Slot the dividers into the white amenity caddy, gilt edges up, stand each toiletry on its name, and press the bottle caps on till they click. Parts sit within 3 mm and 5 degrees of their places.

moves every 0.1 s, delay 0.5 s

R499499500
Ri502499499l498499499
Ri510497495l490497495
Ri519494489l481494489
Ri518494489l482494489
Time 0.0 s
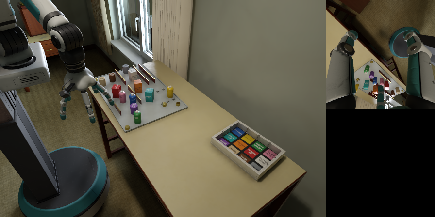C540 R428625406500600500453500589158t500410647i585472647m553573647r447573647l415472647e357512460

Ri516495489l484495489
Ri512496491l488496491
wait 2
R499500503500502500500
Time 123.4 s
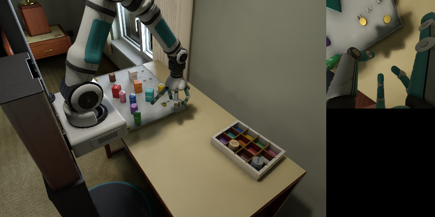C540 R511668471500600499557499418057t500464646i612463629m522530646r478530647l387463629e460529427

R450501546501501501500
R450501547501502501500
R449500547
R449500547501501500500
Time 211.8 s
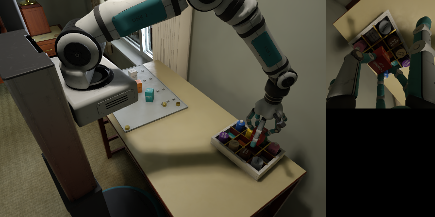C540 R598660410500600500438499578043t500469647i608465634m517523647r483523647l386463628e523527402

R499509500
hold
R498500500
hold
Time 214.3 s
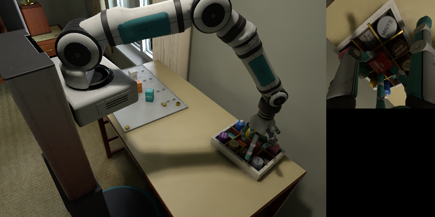C540 R597677410500600500438499578055t500463647i608465634m521529647r480528647l386463628e527541403

R448490541500492500500
R447496542500491501500
R448500542501490501500
R448501542501490500500
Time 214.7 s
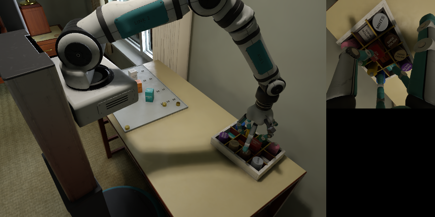C540 R589666416500600500435500576064t500460647i612464630m523532647r477532647l388464630e522527407

R448502542500489500500
R448502542500489501500
R448502542501489501500
R448502541501489501500
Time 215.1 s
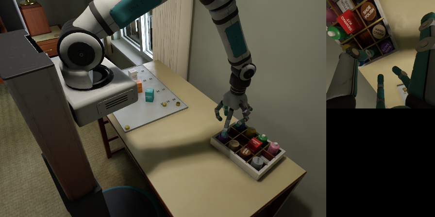C540 R570663432500600500427500569064t500460647i612463629m524532647r477532647l388464630e515517415

R448502541500488500500
R448502541500488500500
R448502542501489501500
R449502541501489501500
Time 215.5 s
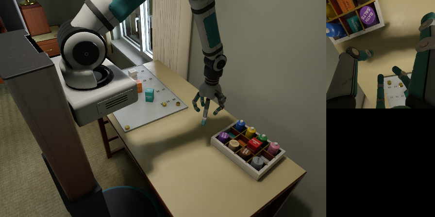C540 R544665453500600500416500554064t500460647i612463629m524532647r477532647l388464630e504511430

R449502542501489501500
R449502541501490501500
R449503541501491501500
R450503541501491500500
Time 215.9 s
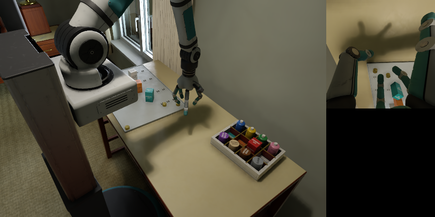C540 R524666468501600499409501541064t500460647i612463629m524532647r477532647l388464630e496509441

R451503540501492500500
R455504536500494501500
R466505528501496501500
R477506518
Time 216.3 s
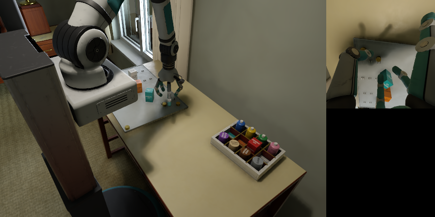C540 R502667487500600500403500526064t500460647i612463629m524532647r477532647l388464630e482509453

R489506508
R496505502
R500504499
R500502499500500500500
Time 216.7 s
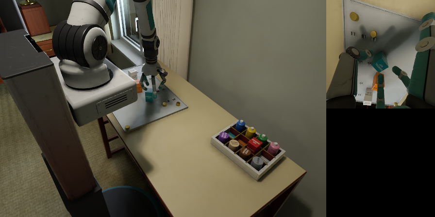C540 R481669503500600499401501515064t500460647i612463629m524532647r477532647l388464630e468513463

hold
hold
hold
hold
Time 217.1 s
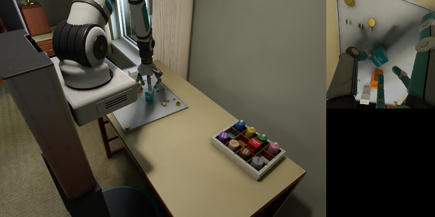C540 R477672507500600500401500514064t500460647i612463629m524532647r477532647l388464630e464516467

hold
R501499498
R501499497
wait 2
R500499499
R500500499
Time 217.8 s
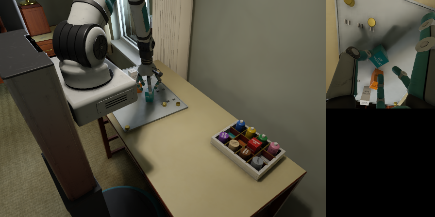C540 R477672507500600500401500514064t500460647i612463629m524532647r477532647l388464630e464516467

R501505500500501500500
R501511502500503500500
R500513501
R500511499
R500507499
R500503499
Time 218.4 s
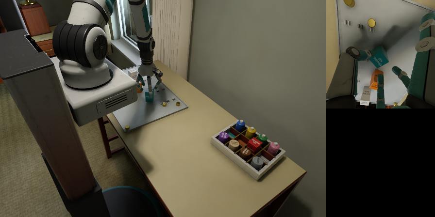C540 R477673507500600500401500514064t500460647i612463629m524532647r477532647l388464630e465517468

R500501499
hold
hold
hold
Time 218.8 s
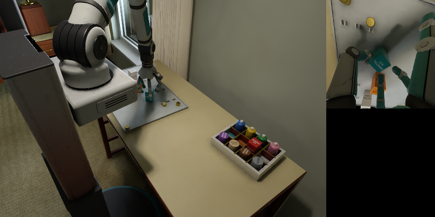C540 R477678507500600500401500517064t500460647i612463629m524532647r477532647l388464630e465521470

Rt500509500i501500498m497497501r502497501l497499497
hold
Rt500510500i500500499m497497501r503496501l497499497
Ri499500500m497496501r504495500l497499497
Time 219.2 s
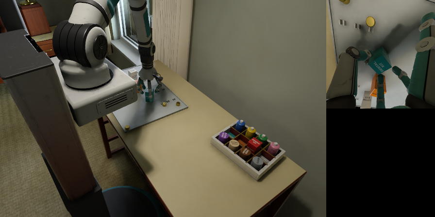C540 R477679508500600500401500517064t500460647i612463629m524532647r477532647l388464630e466522470

Rm497495500r504495500l497499497
Rm496494500r504494499l497499497
Rt500502499m496493498r504493498l497499497
Rt500503498i503499498m496492497r505492497l497499497
Rt500505497m495491497r505492497
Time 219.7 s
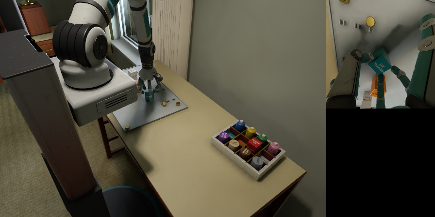C540 R477679508500600500401500517052t500470647i611464630m521529648r479529648l386463628e466522470

Rt500507496m495491496r505492496
Rt500510495r505492496l501500500
Rt500513495m495492496r504492496l501500501
R500498498
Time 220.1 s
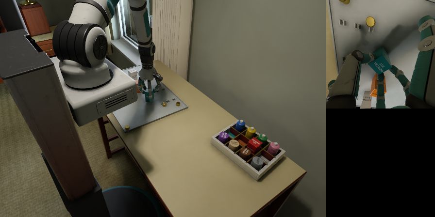C540 R477679508500600500401500517045t500469647i609464631m518525648r482525648l383462625e466522470

R501492497
R505486494t500503500m499498500r501498500l502501502
R517484486500502500500t500505500m499497500r501497500l501500501
R530485477500505501500t500508499m499495499r502496500
R541486469500507501500t500511498m498493498r502494499l501500501
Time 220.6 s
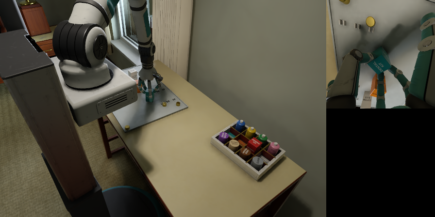C540 R477679508500600500401500517041t500469646i612463629m516523647r484523646l383462625e466522470

R548486463500509500500t500513496m497491497r503493498l501500501
R551487461500511499500t500515494m497490496r503491497
R551487461500512499500
R551488460499512500500
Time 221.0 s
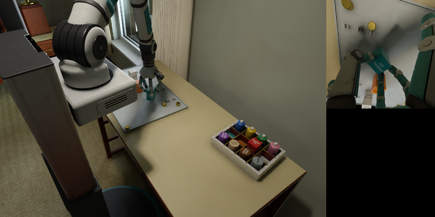C540 R481675505500600500402500518043t500468648i612463629m516524648r484523647l384462626e468518467

R552488460499512500500
R552488460500513499500
R551488461500513499500
R551488461499513500500
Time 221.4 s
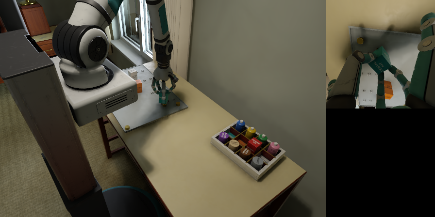C540 R501669491499600501405499531042t500470648i612463629m516524648r484524648l384462626e480512457

R551488461499513500500
R552488461500513499500
R552488460500513499500
R551489460499512499500
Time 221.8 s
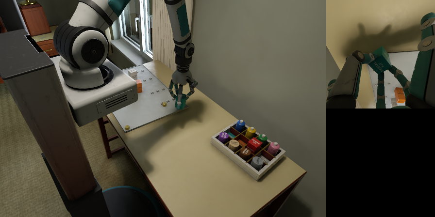C540 R524664474499600501412499548042t500470648i612463629m516524648r484524648l384462626e493509444

R551489461499510500500
R549490463500509500500
R545492465500508499500
R535495473499505499500
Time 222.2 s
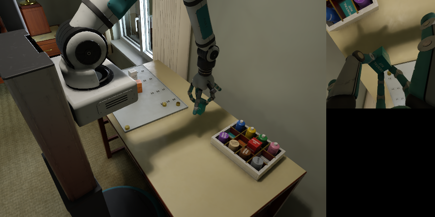C540 R546659458499600501423499564042t500470648i612463629m516524648r484524648l384462626e502508431

R523499481
R512503491
R503505497
R499504500
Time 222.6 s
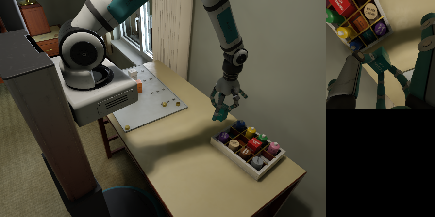C540 R571655439499600501436499577042t500470648i612463629m516524648r484524648l384462626e512513417

R499501500500501499500
R499500500
hold
hold
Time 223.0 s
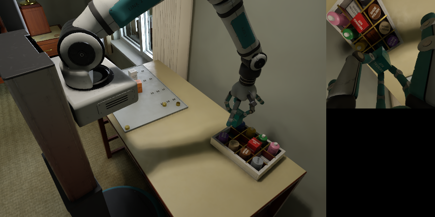C540 R580655433499600500438499579042t500470648i612463629m516524648r484524648l384462626e515517415

hold
hold
R498499501
hold
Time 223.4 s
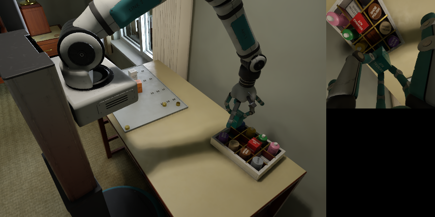C540 R580656433500600500439500579042t500470648i612463629m516524648r484524648l384462626e515517415

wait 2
R498511499
R497523499500499501500
R497531499
R499532499
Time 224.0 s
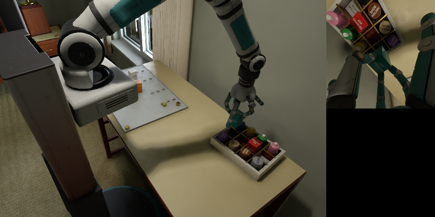C540 R580656433500600500439500579042t500470648i612463629m516524648r484524648l384462626e515517415

R499529499
R499523499501500499500
R499515500
R499508500
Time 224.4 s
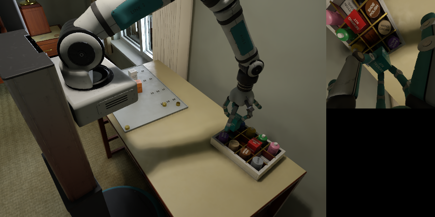C540 R580663433499600500438500579042t500470648i612463629m516524648r484524648l384462626e517520416

R499503500
R499500499
hold
hold
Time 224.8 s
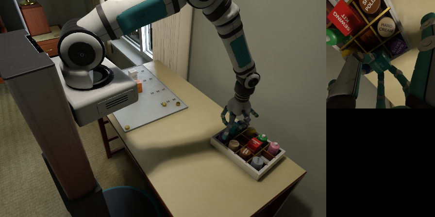C540 R579675433499600501438499579042t500470648i612463629m516524648r484524648l384462626e521529417

R499500500
R500502500
R500502500
R499502499
Rt500501498m499497498r500497498
Rt500502497m498495498r499496498
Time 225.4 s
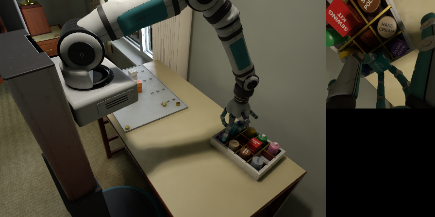C540 R579677433500600501438499579042t500470648i612463629m516524648r484524648l384462626e522531417

Rt500502496m497493497r499494498
Rt500506495m497491496r499492497
Rt500506497m498493497r500494498
Rt500503500m500499500r501499500
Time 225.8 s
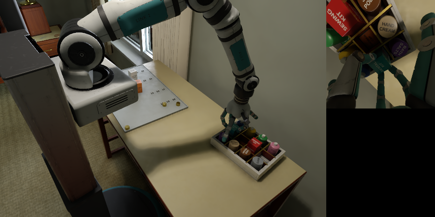C540 R580677433500600501438499579042t500471648i612463629m517524648r484524648l384462626e522532417

R499498500t500501501m501502501r501502501
Rt500500501m502502501r500503501
Rm501502500
Rt500499500m501501500r499502500
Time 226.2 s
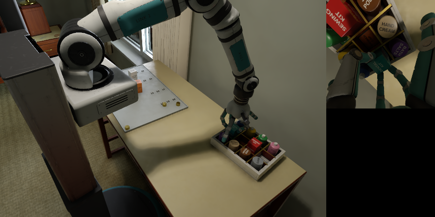C540 R580678433500600501438499579042t500468646i612463629m515522647r483522647l384462626e522532417

Rt500497500m502503500r498503500
Rt500494500m505506500r495506500l501500501
R499497499t500492499i501500500m506508499r494507499l502501502
R499491499t500495499i500500501m505506499
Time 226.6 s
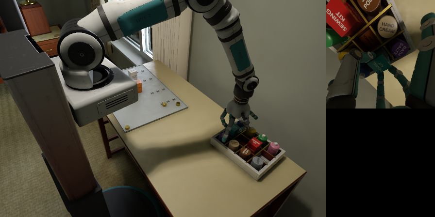C540 R580678433500600501438499579045t500467647i612463629m516524647r483524648l384462626e522532417

R497484501t500499500i501500500m503503500l502501502
R488478509
R477476518500501500500
R463481529500502500500
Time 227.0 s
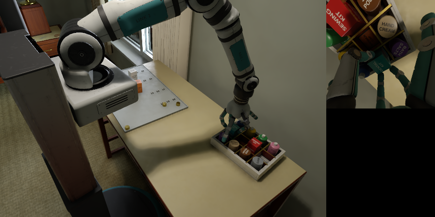C540 R580678433500600501438499579055t500462647i612463629m519528647r480528648l385462626e522532417

R453488537500503500500
R449494541500504500500
R448497542500504501500
R448499541500505501500
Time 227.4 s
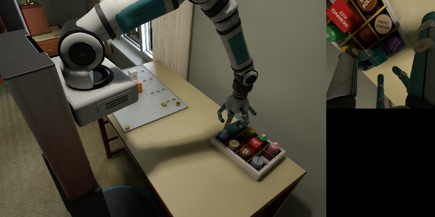C540 R576671436500600501438499579064t500460647i614463629m523533647r477532647l387463628e520527417

R448500541500505500500
R448501541500505500500
R449500541501505501500
R449500540501505501500
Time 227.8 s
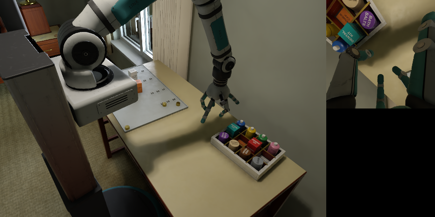C540 R556666452500600500442500582064t500460647i613463629m523533647r476532647l387463629e510516427

R449501540501505500500
R449501541500505500500
R449500540500505501500
R449500540501505501500
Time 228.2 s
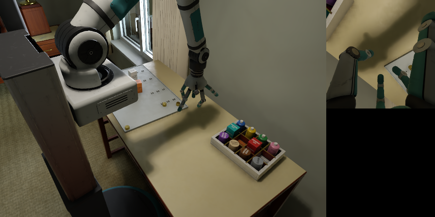C540 R531667472500600500450500586064t500460647i613463629m523533647r476532647l387463629e497512443

R449501540501505501500
R449501540501505501500
R449500541501505500500
R449500541501505500500
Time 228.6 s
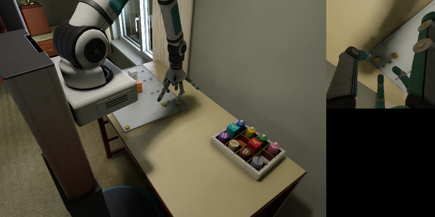C540 R511667488501600499456501590064t500460647i613463629m523533647r476532647l387463629e487512452

R449501540500504501500
R452502538500503501500
R456503535501503501500
R465504527
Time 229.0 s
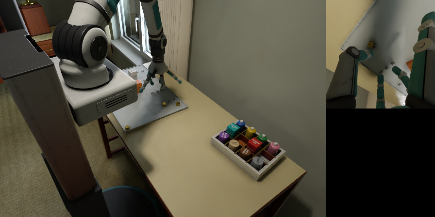C540 R489668505500600500463500593064t500460647i613463629m523533647r476532647l387463629e473513462

R476504518
R489505508
R497506502
R500505499
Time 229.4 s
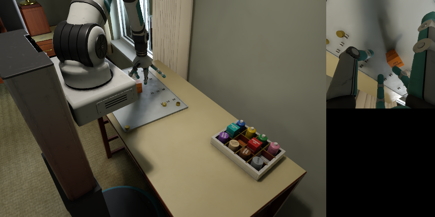C540 R467669523500600500468501595064t500460647i613463629m523533647r476532647l387463629e458518470

hold
hold
hold
hold
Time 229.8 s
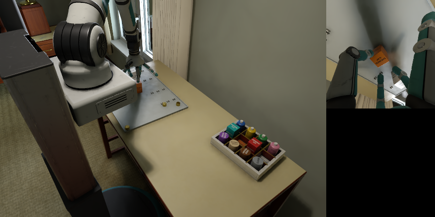C540 R458671530500600500469500595064t500460647i613463629m523533647r476532647l387463629e451523474

hold
R501499498
R501499497
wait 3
R501505500500501499500
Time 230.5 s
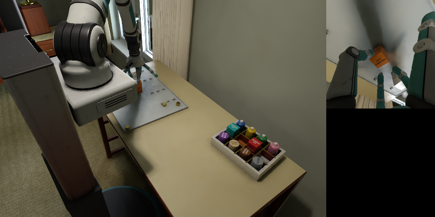C540 R458673530500600500469499595064t500460647i613463629m523533647r476532647l387463629e451524474

R502511502500502499500
R502513501
R501510499500501500500
R500507498
R500504499
